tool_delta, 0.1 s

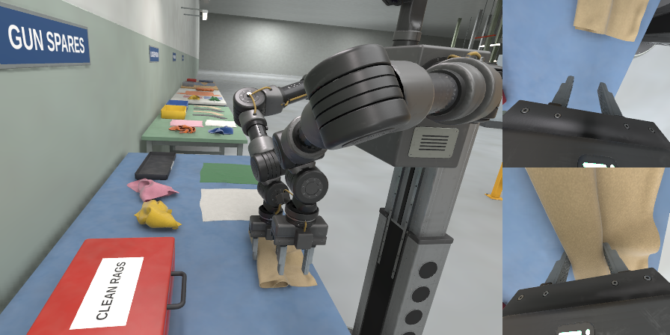R 85 535 792, 0 100 0, 99 0 13, 59. L 125 423 582, -1 100 0, 99 0 13, 46. Base. Camera 1351, 2 32 95, 100 -7 0

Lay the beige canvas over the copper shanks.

R501499495500500500490 L500500500 B500500500
